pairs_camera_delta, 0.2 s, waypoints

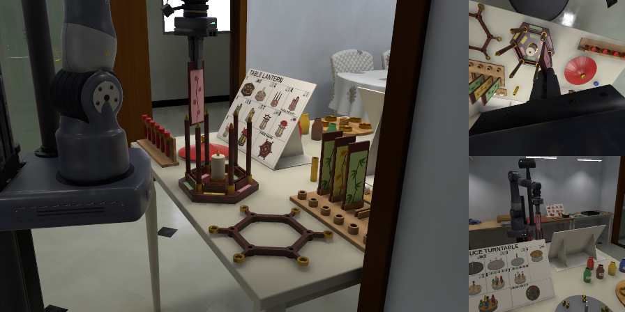R -103 -247 1123, -1 95 32, -82 -20 53, 5. Base. Camera 483, 1 -94 -33

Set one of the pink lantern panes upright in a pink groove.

position x=-1 y=+84 z=+30 rotation rx=+0.5 ry=+0.2 rz=-0.5 grip=-5 | base forward=+0 left=+0 turn_left=+0.0
